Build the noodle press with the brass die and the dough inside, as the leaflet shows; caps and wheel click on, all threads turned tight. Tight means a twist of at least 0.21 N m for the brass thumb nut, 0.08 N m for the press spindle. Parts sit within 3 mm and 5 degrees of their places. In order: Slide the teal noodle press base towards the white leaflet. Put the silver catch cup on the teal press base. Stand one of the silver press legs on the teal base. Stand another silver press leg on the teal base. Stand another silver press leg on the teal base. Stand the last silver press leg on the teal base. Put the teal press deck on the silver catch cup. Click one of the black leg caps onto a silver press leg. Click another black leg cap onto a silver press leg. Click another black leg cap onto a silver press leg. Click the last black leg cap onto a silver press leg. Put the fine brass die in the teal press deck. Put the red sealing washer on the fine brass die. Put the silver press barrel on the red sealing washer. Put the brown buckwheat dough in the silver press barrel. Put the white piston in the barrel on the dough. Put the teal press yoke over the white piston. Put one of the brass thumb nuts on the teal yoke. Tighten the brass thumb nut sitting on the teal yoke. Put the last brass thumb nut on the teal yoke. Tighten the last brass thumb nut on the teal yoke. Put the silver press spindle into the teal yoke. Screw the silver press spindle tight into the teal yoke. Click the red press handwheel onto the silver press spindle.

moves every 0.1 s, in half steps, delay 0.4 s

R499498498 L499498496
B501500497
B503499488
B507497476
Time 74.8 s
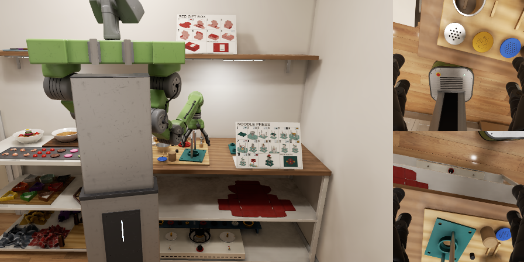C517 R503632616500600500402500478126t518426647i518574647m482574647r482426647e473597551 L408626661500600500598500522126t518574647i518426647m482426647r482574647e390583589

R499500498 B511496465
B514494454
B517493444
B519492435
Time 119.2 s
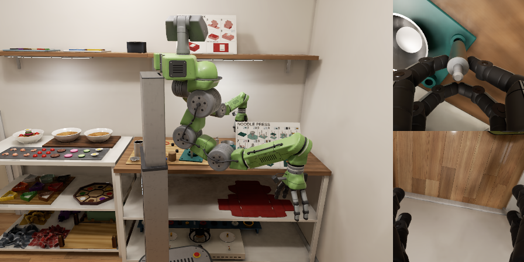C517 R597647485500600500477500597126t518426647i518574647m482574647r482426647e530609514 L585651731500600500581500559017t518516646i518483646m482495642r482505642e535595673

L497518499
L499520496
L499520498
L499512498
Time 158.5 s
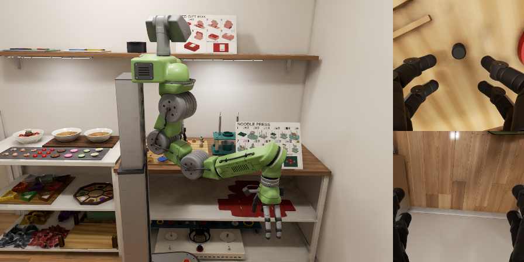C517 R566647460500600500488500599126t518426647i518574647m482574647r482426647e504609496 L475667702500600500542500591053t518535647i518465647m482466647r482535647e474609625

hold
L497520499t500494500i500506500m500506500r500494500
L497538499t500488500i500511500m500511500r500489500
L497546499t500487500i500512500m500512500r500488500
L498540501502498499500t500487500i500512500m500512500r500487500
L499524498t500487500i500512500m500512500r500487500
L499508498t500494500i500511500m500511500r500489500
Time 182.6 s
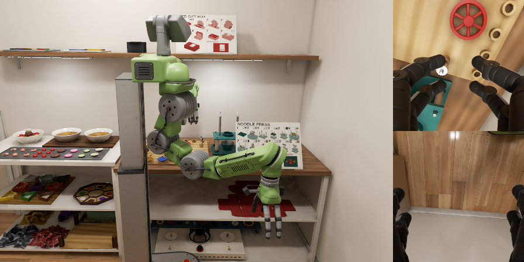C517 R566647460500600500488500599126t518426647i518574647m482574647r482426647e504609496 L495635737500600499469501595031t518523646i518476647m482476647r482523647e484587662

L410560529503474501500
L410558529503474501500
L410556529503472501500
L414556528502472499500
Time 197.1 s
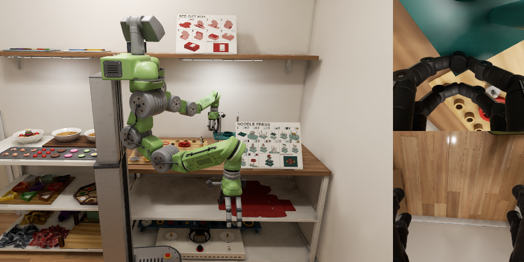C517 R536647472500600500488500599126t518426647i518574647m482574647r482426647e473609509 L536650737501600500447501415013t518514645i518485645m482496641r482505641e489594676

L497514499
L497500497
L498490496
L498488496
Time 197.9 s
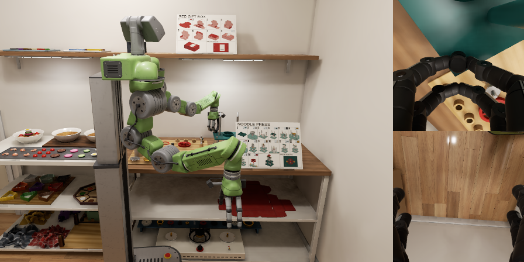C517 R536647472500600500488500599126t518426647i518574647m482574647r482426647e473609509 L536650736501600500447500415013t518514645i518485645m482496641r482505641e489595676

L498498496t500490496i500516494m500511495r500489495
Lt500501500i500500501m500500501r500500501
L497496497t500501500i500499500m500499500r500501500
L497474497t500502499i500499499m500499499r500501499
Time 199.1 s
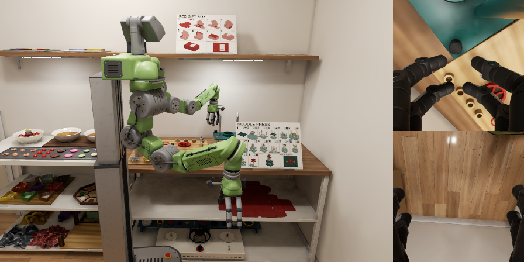C517 R536647472500600500488500599126t518426647i518574647m482574647r482426647e473609509 L534634736501600501441501419033t518525646i518476646m482484644r482517644e488592676

L442516484501538502500
L440518483501538502500m500499500
L438518484498538501500
L437520482498538501500
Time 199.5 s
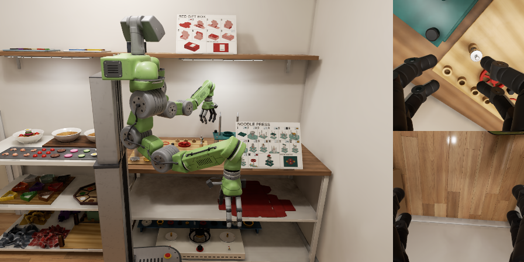C517 R536647472500600500488500599126t518426647i518574647m482574647r482426647e473609509 L522632733501600500419501441052t518534646i518466646m482466647r482534647e481594672

L437522482499538503500
L437522482501538502500
L437522482500538500500
L435522481498538501500
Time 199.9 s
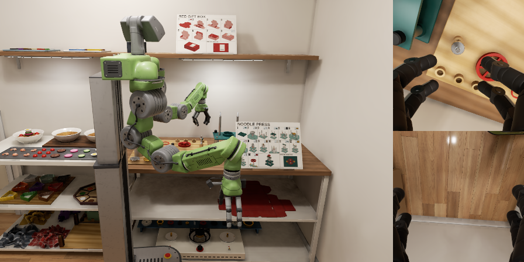C517 R536647472500600500488500599126t518426647i518574647m482574647r482426647e473609509 L511635730501600500407501462053t518535646i518466646m482466647r482534647e475598668

L433522482498540501500
L430522481499540503500
L430522481501538502500
L432522480500538500500
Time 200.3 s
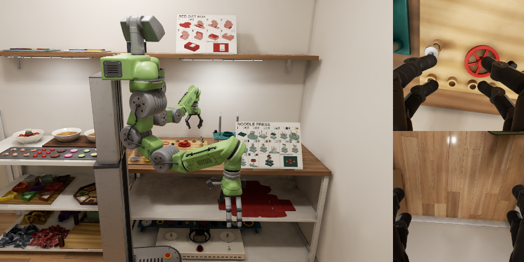C517 R536647472500600500488500599126t518426647i518574647m482574647r482426647e473609509 L496641726501600500400501493053t518535646i518466646m482465647r482534647e464603660

L432524480500538500500
L430524481499538503500
L430524481499538503500
L429524479500538500500
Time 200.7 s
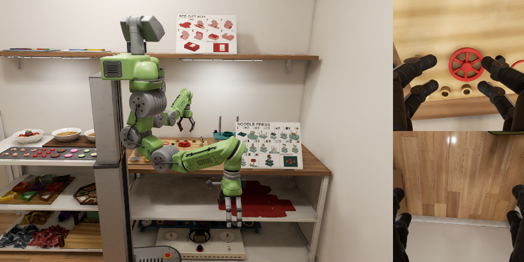C517 R536647472500600500488500599126t518426647i518574647m482574647r482426647e473609509 L482645723500600501402500521053t518535646i518466646m482465647r482534647e457606653

L427524480500538500500
L427524480501538502500
L428522482501538502500
L429524479498538501500
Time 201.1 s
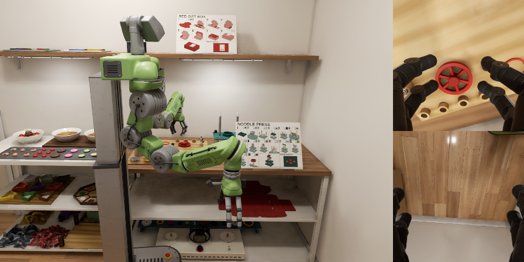C517 R536647472500600500488500599126t518426647i518574647m482574647r482426647e473609509 L468651719500600500412500547053t518535646i518466646m482465647r482534647e451608646

L430524481498538501500
L430524481501538502500
L430524481501538502500
L430522481500538500500
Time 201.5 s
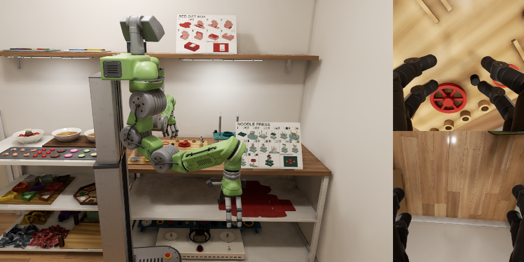C517 R536647472500600500488500599126t518426647i518574647m482574647r482426647e473609509 L455655715500600501426500567053t518535646i518466646m482465647r482534647e447610641

L430522481500538500500
L433524482501538502500
L435524481499538503500
L440520483499536503500
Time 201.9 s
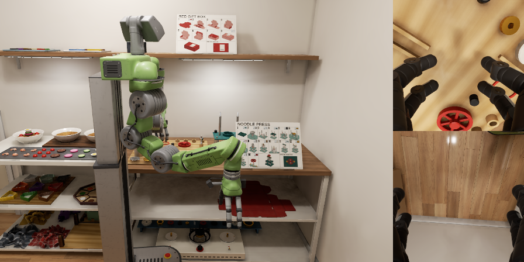C517 R536647472500600500488500599126t518426647i518574647m482574647r482426647e473609509 L440660711500600500447500585053t518535646i518466646m482465647r482534647e444611636

L448516486500530500500
L468510492500518500500
L488504497
hold
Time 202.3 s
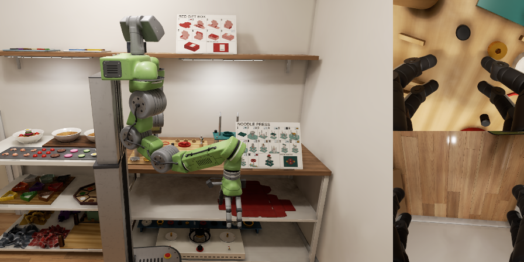C517 R536647472500600500488500599126t518426647i518574647m482574647r482426647e473609509 L426665708500600500473500596053t518535646i518466646m482465647r482534647e441611633

hold
Le502474495
Le502474495
hold
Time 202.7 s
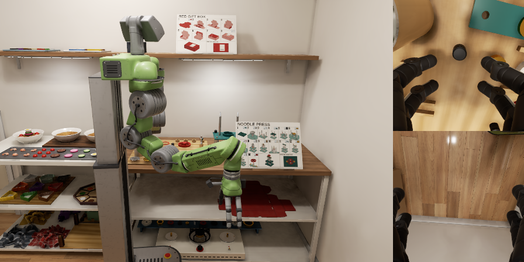C517 R536647472500600500488500599126t518426647i518574647m482574647r482426647e473609509 L421667706500600500484500599053t518535646i518466646m482465647r482534647e440611632

L500502500t500498500i500503500m500503500r500497500
L501518502t500492500i500508500m500509500r500491500
L502536504t500488500i500512500m500512500r500488500
L501544502t500488500i500512500m500512500r500488500
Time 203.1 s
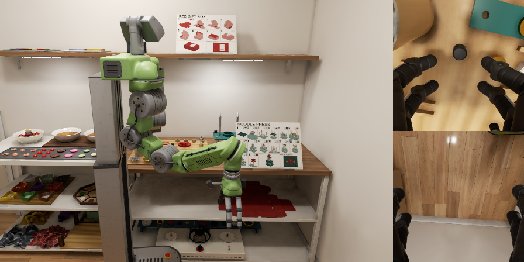C517 R536647472500600500488500599126t518426647i518574647m482574647r482426647e473609509 L421667706500600500484500599053t518535646i518466646m482465647r482534647e440609632

L500542500t500488500i500512500m500513500r500488500
L499526498t500489500i500512500m500512500r500488500
Lt500496499i500507498m500507498r500493498
Lt500484493i500524489m500524489r500475489
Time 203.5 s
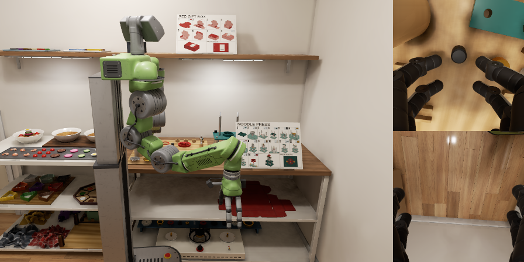C517 R536647472500600500488500599126t518426647i518574647m482574647r482426647e473609509 L421673707500600500483500599032t518524646i518476647m482476647r482524647e440611632

Lt501471483i500541474m500539474r500461474
L498500501t501463476i500548463m500543465r500457465
L498496501m500537470r500463470
L502478499t499464477i500548464m500537470r500463470
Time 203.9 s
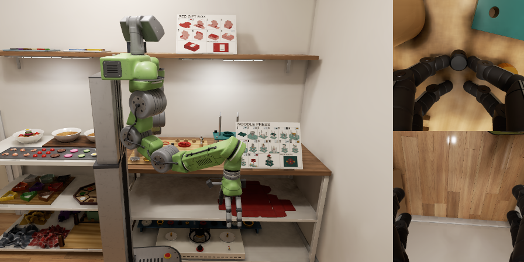C517 R536647472500600500488500599126t518426647i518574647m482574647r482426647e473609509 L422677707500600500483500599016t518516646i518484646m482489644r482511644e440613632

Re500502500 L508460499500502500500i500548463e503478497
L525458497500508500500
L544466495500512500500t500465477
L573474491500518500500e512504483
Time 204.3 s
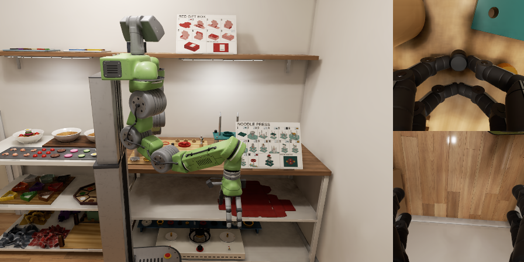C517 R536647472500600500488500599126t518426647i518574647m482574647r482426647e473609509 L422675707500600500483500599013t519514645i518485645m482495641r482504641e440612632

L594474489500522500500e516506482
L605476485499524498500
L606474483499524498500
L607474480499524498500e512502492
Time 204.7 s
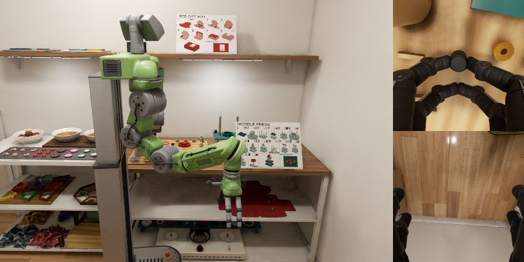C517 R536647472500600500489500599126t518426647i518574647m482574647r482426647e473610509 L428668706499600500490500599013t518514645i518485645m482495641r482504641e441609631

L607474480499524498500e512502497
L607476480499524498500e512496503
L605474481499524498500e515490509
L605476481499524498500
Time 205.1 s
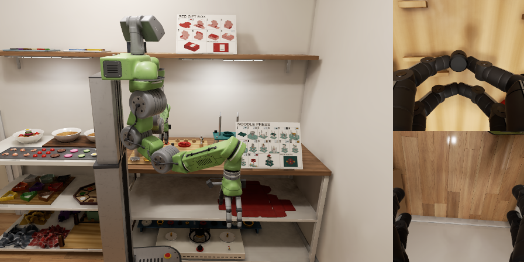C517 R536647472500600500489500599126t518426647i518574647m482574647r482426647e473610509 L450663703499600500507500600013t518514645i518485645m482495641r482504641e444609627

L607476480499522498500
L607474480499522498500
L606474483499524498500
L607474485499526498500
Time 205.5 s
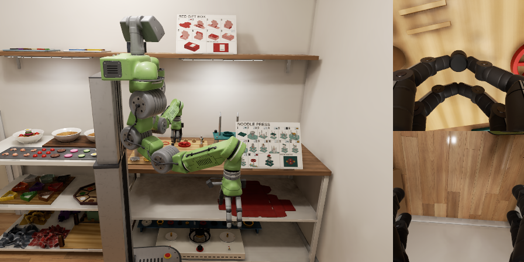C517 R536647472500600500488500599126t518426647i518574647m482574647r482426647e473610509 L476657698499600500526500596013t518514645i518485645m482495641r482504641e448608628

L606474487499526498500
L607474489499526498500
L607474494499528498500
L606474502501530497500e565470537
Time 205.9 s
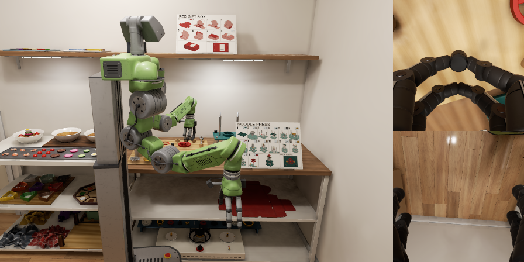C517 R536647472500600500488500599126t518426647i518574647m482574647r482426647e473610509 L498652695499600500543500590013t518514645i518485645m482495641r482504641e455606633

L607474509501530497500e570466539
L603474519500532496500e574466543
L594478528499532498500e573464546
L571488531501528497500
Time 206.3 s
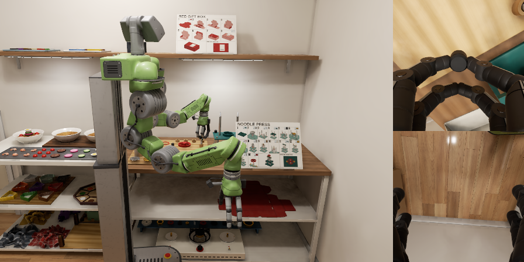C517 R536647472500600500488500599126t518426647i518574647m482574647r482426647e473610509 L518648693498600500558501582013t518514645i518485645m482495641r482504641e464602639

L545498528501520497500
L521504517501510497500
L503500507501504497500
L496498502
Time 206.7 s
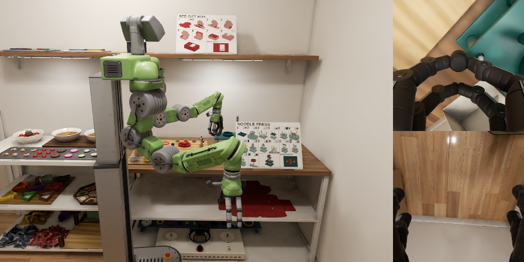C517 R536647472500600500489500599126t518426647i518574647m482574647r482426647e473610509 L541643698499600500576501565013t518514645i518485645m482495641r482504641e483593650

hold
hold
L501502502
L502504504
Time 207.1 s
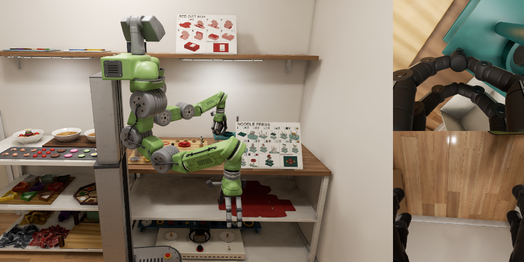C517 R536647472500600500489500599126t518426647i518574647m482574647r482426647e473610509 L544644700499600500579500561013t518514645i518485645m482495641r482504641e485592651

L501508502
L497512499
L497516499
L497520499
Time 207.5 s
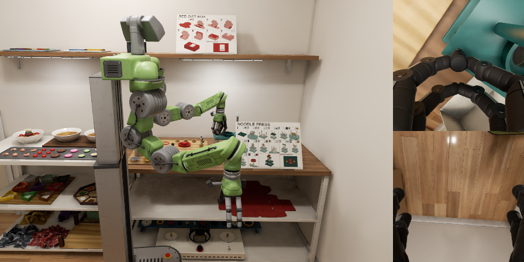C517 R536647472500600500488500599126t518426647i518574647m482574647r482426647e473610509 L544644701500600500579500561013t518514645i518485645m482495641r482504641e485593652

L497528499
L497540499
L497554499
L497564499
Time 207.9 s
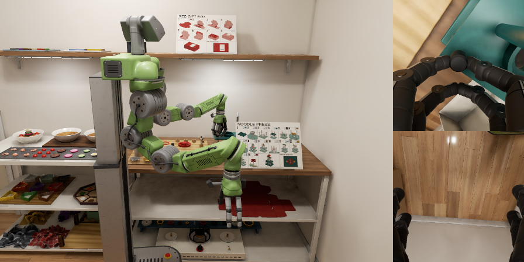C517 R536647472500600500488500599126t518426647i518574647m482574647r482426647e473610509 L544647701500600500579500561013t518514645i518485645m482495641r482504641e485594652

L498548501
L497544499
L497530499t501467479i500549466
L497514499
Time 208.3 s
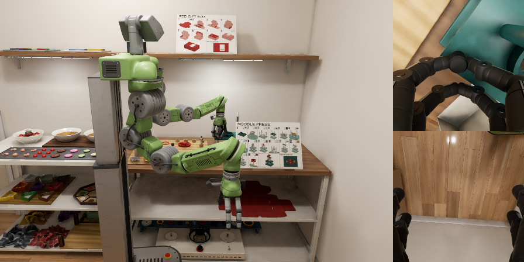C517 R535647471500600500488500599126t518426647i518574647m482574647r482426647e473610509 L544651701501600502579498561012t518513643i518484643m482495641r482504641e485597652

L498500501
L496490500
L496488500
hold
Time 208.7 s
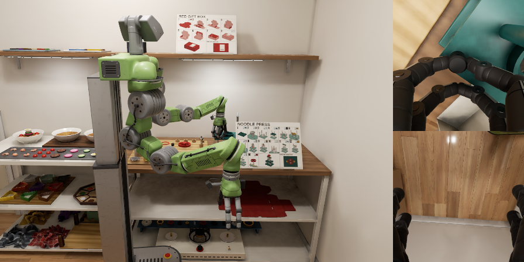C517 R536647472500600500488500599126t518426647i518574647m482574647r482426647e473610509 L544651701500600502579499561013t518513643i518484644m482495641r482504641e485596652

Li500550463
hold
Lt500473485i500540475m500530479r500470479
L500496500t500490496i500515494m500511495r500489495
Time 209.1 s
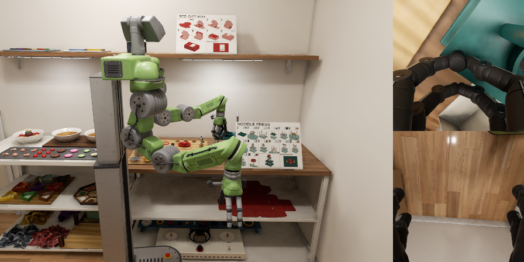C517 R536647472500600500488500599126t518426647i518574647m482574647r482426647e473610509 L544650701499600500579501561013t519513644i518484645m482495641r482504641e485596652

L500500500t500500499i500499500m500500501r500500501
Lt500501500i500499500m500499500r500501500
L499496498t500502499i500499499m500499499r500501499
L498476496500498500500t500502500i500499500m500499499r500501499
L501450493500492500500t500506500i500495500m500493501r500507501
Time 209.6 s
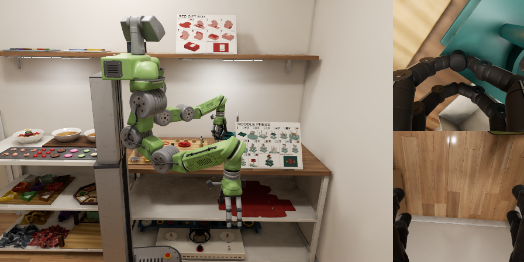C517 R536647472500600500489500599126t518426647i518574647m482574647r482426647e473610509 L544650701500600500579500561014t519514645i518484645m482495642r482505642e485596652

L509430485500480500500t500514501i500487500m500482503r500518503
L514424478500468500500t500518502i500484501m500476504r500524504
L512430479500462500500t500512502i500488501m500479503r500521503
L508438483500460500500t500506501
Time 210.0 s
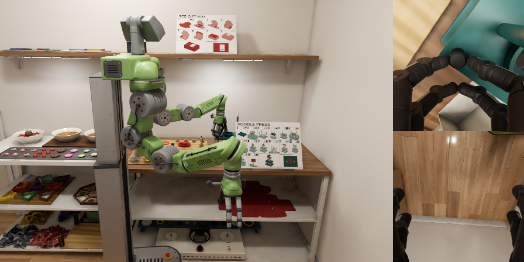C517 R536647472500600500488500599126t518426647i518574647m482574647r482426647e473610509 L544645700500600500577500563021t519518645i518480645m482491642r482508642e485593652

L500448491498460501500r500507500
L496450495498460501500m500497500r500503500
L489452500500462500500
L485454505500462500500
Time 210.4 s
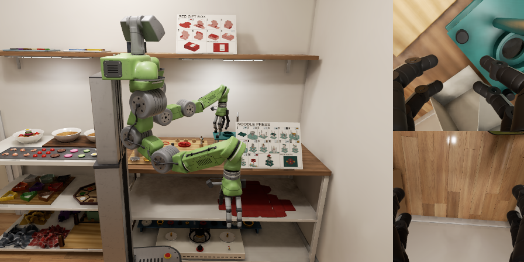C517 R536647472500600500488500599126t518426647i518574647m482574647r482426647e473610509 L547632697500600501562499579051t519534647i518466646m482470646r482530646e487588651

L480454509500460500500
L474456512500460500500
L470458516498460501500
L467462519498460501500
